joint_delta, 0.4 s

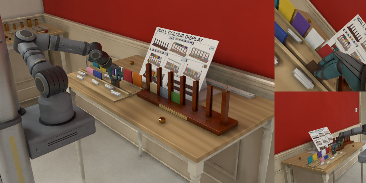R joints 83 -65 95 125 94 40 -37, 458 161 827, 0 0 -100, 100 0 0, 4, tips 13 33 105, 18 49 106, 4 49 106. Torso joints 470. Base. Camera -408 -1139 1461, 56 72 -41, 78 -63 -5

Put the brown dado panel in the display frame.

R464527374467356580585496t500508498i500497499m501496498 B500500500
